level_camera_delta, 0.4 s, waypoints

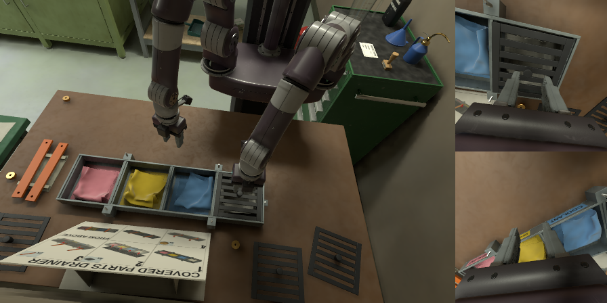R -136 677 459, 0 100 0, 91 0 -42, 42. L 110 700 297, 0 100 0, 100 0 -8, 41. Base. Camera 812, 7 85 53, 100 -8 0

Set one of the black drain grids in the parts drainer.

R500500500 L504490500500501500501 B500501500
